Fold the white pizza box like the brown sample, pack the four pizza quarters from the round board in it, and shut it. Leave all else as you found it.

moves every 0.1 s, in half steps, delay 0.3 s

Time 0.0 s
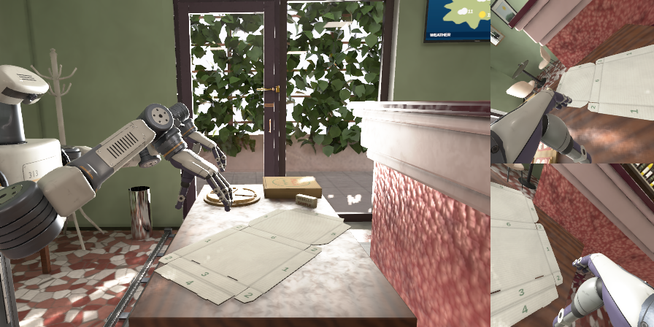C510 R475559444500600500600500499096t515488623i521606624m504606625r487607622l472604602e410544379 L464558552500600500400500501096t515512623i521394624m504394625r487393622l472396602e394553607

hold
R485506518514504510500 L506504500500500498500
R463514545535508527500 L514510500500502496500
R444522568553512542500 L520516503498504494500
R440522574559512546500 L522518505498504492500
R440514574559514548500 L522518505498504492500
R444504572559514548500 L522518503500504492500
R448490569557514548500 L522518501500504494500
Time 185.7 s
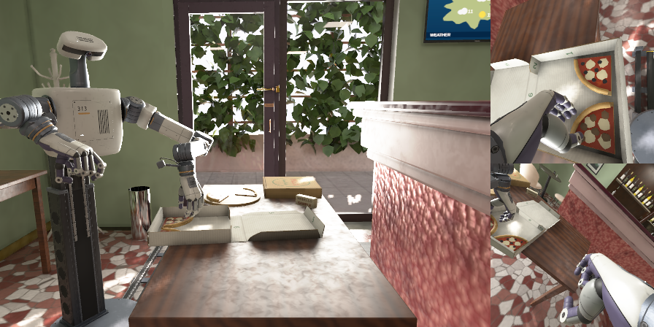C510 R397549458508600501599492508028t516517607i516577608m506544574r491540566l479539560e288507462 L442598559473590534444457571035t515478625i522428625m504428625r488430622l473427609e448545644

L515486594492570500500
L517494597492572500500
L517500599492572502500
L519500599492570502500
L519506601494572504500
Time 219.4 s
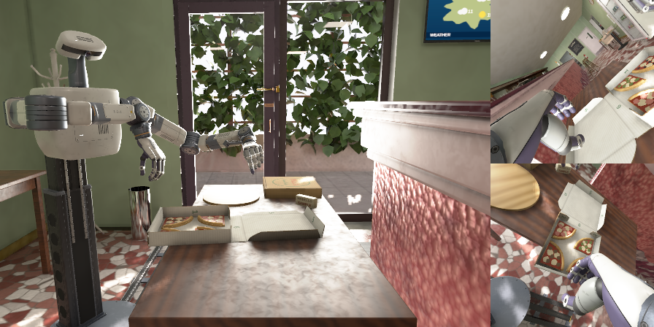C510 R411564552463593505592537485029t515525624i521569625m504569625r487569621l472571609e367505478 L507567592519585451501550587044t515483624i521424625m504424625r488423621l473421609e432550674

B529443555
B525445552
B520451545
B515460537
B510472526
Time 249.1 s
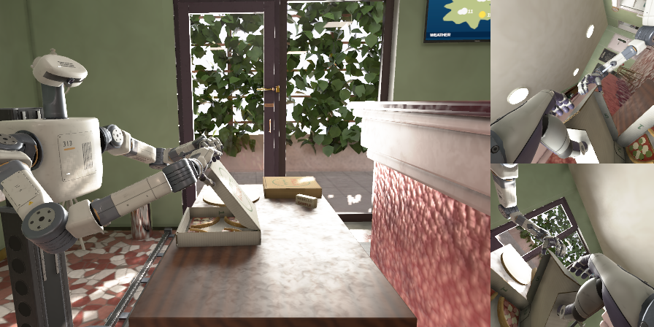C510 R471554514542555572490424564069t515504624i521588625m504588625r488588622l472591609e385571439 L469554566547555430507576564068t516496624i521412626m504412625r487412621l473412610e392568665

R462544505492496498500t503507501 L462544493508502498500t502492501
R466548507490498498500e470514483 L466546493510502498500
R468550507488500498500e472510483 L470548491512500498500t502492501
R472552509484502498500t503508500e476504483 L472550491516498498500t501492500
R476552509482502499500 L476552491520496499500
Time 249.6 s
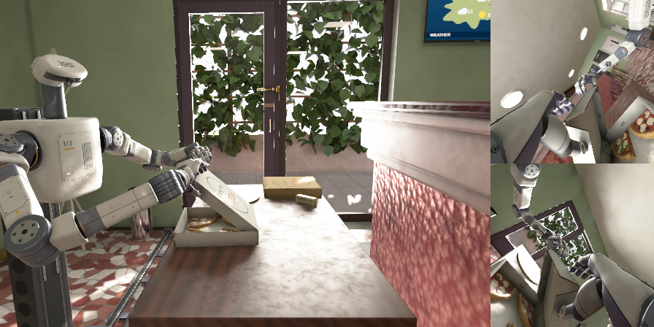C510 R461564514542558570487428568069t515504625i521588625m504588625r488588622l472591609e377577435 L459564565546557432510573568068t517495625i521412626m504412625r487412621l473412609e383570668

R478554509480504499500t503508500 L480554489522496501500e507442522
R486540508484502500500 L486540492516496500500e512450516
R492520506 Le508474506
R498504504498500500500 Lt501493500
Lt501494500
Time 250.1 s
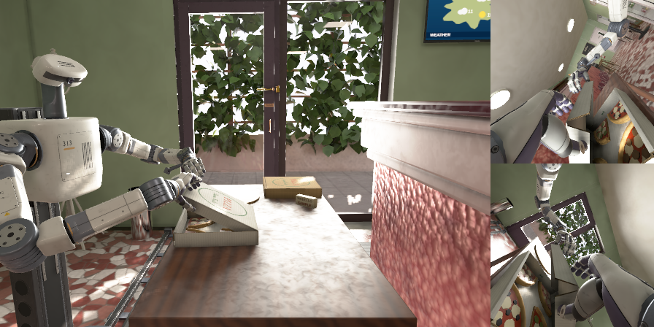C510 R455577515545567559488439578068t515505624i521588625m504588625r488588622l472591609e371578431 L453577564548567443508561579067t516494624i521412626m504412625r487412621l473411609e381563671

hold
hold
hold
hold
Le496524492
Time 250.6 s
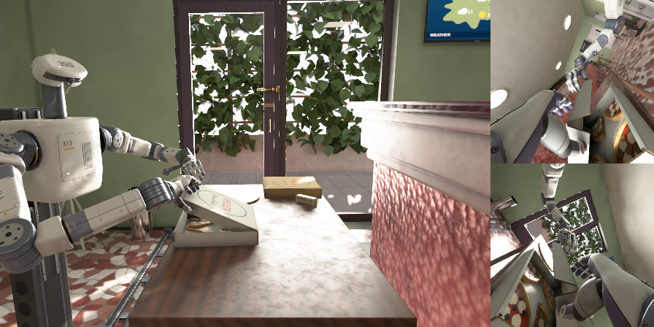C510 R455578515545568557488441580068t515506624i521588625m504588625r488588622l472591609e370578430 L453578564549568445507560580067t515494624i521412626m504412625r487412621l473411609e382559673

Le490546486
L500500498e487564478
Le485570474
Le485576466
Lt502494501e487564470
hold
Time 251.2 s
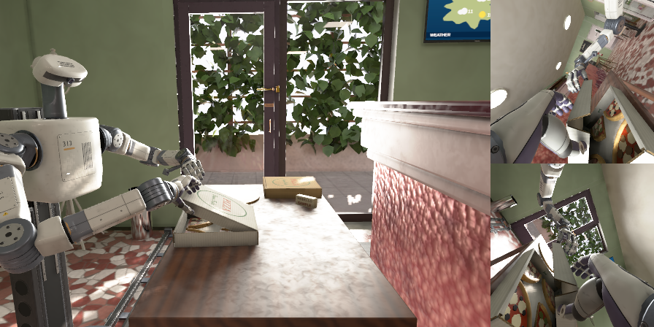C510 R455578515545568557488441580068t515506624i521588625m504588625r488588622l472591609e370578430 L453578564549568445507560580067t515494624i521412626m504412625r487412621l473411609e380566671

hold
hold
hold
R500498494t502506501 L500500506t501500500i500511500m500512500r500512500l500510500
R501498482500498500500 L500500514t500501500
R503496474 L499500520498500500500t500501500i500506500m500512500r500512500l500509499
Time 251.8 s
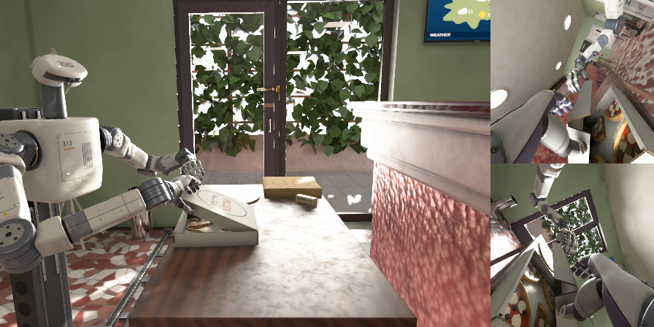C510 R455578515545568557488441580068t515506624i521588625m504588625r488588622l472591609e370578430 L453578564549568445507560580068t515495625i521412626m504412625r487412621l473411609e377577666

R499492474t501505500 L503492520498498500500t500501500i501495500m500512500r500512500l499509499
R472474485 L517462519502492504500m500512500r500512500l499511500
R444458496498500502500t499497499 L534432515508486508500t500499500i500501500m500502500r500502500l500502500
R448460507492500508500t498495499e485462466 L548438495510484510500t500490500i500509499m500497499
R470476509486502514500t498495500 L557468480510484510500t500496500i500503500m500505500r500505500l500505500e576418508
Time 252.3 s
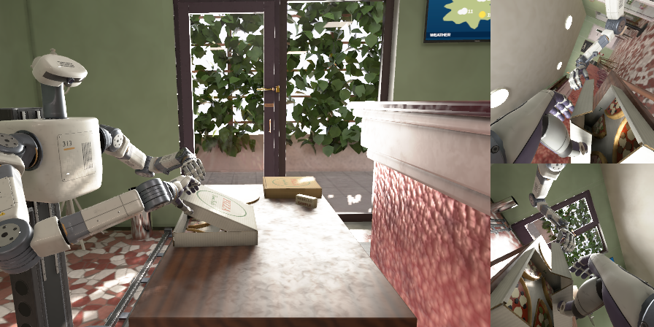C510 R455577510545568558488441580062t517511625i521588625m504588625r488588622l472591609e369577429 L453577568549567444506561579059t515497625i521417626m504429626r487429622l472426609e375578666

R492488514481504517500t499497500 L567498468508484510500t500488500i500510500m500505500r500505500l500505500e575484476
R498492516477504519500 L575514460508484510500t500487500i500512500m500505500r500506500l500505500e578538448
R497492518475504521500 L580522448508484510500t500487500i500513500m500503500l500503500
R495490518475506523500 L586524442510484508500t500486500i500506500
R495492520475506523500 L590526437510482510500t500488500i500506500
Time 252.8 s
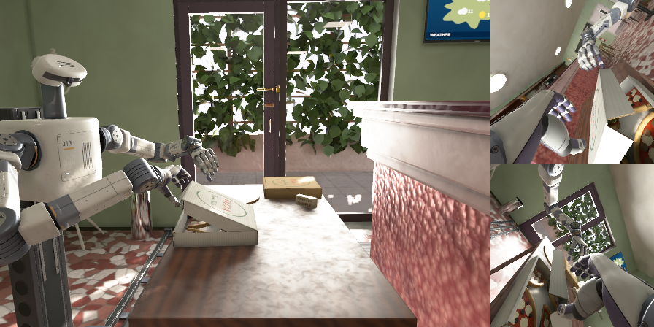C510 R446570512539578549494448585067t515506625i521588625m504588625r488588622l472591609e367569422 L467568565549575456490554583042t515488625i521425626m504435625r487435622l472432609e390561669

R499492524475506523500 L592528437510482510500t500492498i500506499m500502499
R501496534475510521500 L592530437510482510500t500497500i500503500m500500499
R502498556482518515500 L590532439512482510500t500499500
R504502580486526510500 L588536444512482512500m500499500
R507506596488530506500e557460548 L585550458512480512500
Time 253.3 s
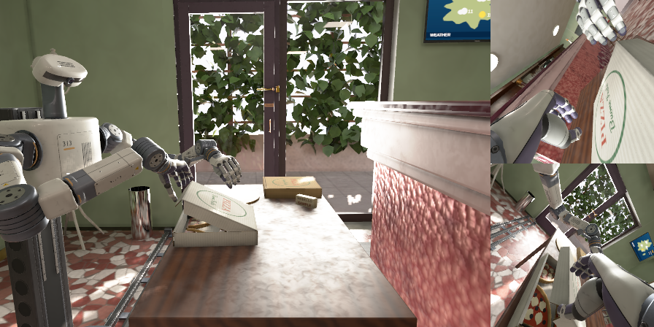C510 R444569517524592530507468595068t515506624i521588625m504588625r488588622l472591609e378556424 L488574551547583470474546585016t515469624i521438625m504439625r487437622l472435609e411574648

R509508602490532504500 L581568474510480510500m500500501
R509508604490534502500 L576582488510482510500
R507508592492530502500 L562576496510484510500
R505504552496518500500 L534546501
hold
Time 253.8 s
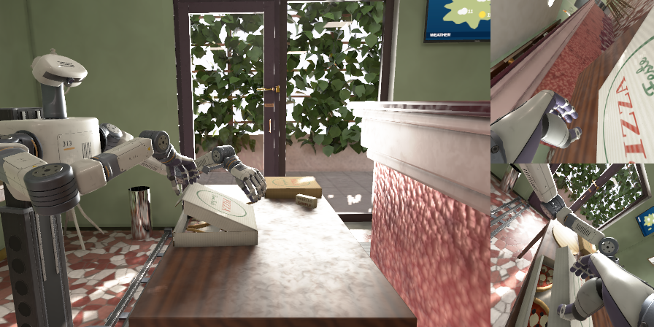C510 R446570537521597512531481593068t515506624i521588625m504588625r488588622l472591609e391546435 L509586542542589485456535583016t515469625i521438626m504438625r487437622l472435609e425576626

hold
hold
R502502502 L498518498
R504506502500502500500 L496534500500502500500
R504506502500504502500 L492544498
